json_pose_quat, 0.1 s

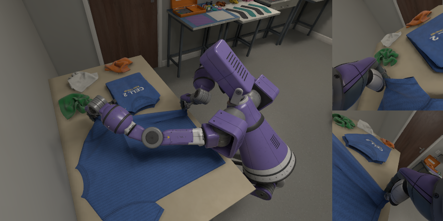R 391 71 862, 5 -2 -100, 94 -35 6, 0, tips 14 45 121, 19 59 125, 5 58 124, -12 54 122. L 700 471 886, 4 0 -100, -100 6 -4, 0, tips 5 -59 115, 20 -40 119, 3 -65 130, -13 -49 121. Base. Camera -39 762 1697, 44 -53 -73, -76 -65 2
{"right": {"position": [0.391, 0.071, 0.862], "rotation": [0.025, 0.820, 0.572, 0.016], "gripper": 0.000, "thumb": [0.014, 0.045, 0.121], "index": [0.019, 0.059, 0.125], "middle": [0.005, 0.058, 0.124], "ring": [-0.012, 0.054, 0.122]}, "left": {"position": [0.700, 0.471, 0.886], "rotation": [0.015, -0.684, 0.729, -0.012], "gripper": 0.000, "thumb": [0.005, -0.059, 0.115], "index": [0.020, -0.040, 0.119], "middle": [0.003, -0.065, 0.130], "ring": [-0.013, -0.049, 0.121]}, "base": [0.000, 0.000, 0.000]}

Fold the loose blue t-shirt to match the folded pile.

{"right": {"position": [0.390, 0.071, 0.862], "thumb": [0.020, 0.072, 0.106], "index": [0.020, 0.038, 0.116], "middle": [0.005, 0.049, 0.120], "ring": [-0.012, 0.055, 0.122]}, "left": {"position": [0.695, 0.472, 0.877], "rotation": [0.022, -0.684, 0.729, -0.011], "thumb": [0.019, -0.074, 0.107], "index": [0.019, -0.034, 0.116], "middle": [0.005, -0.043, 0.119]}}
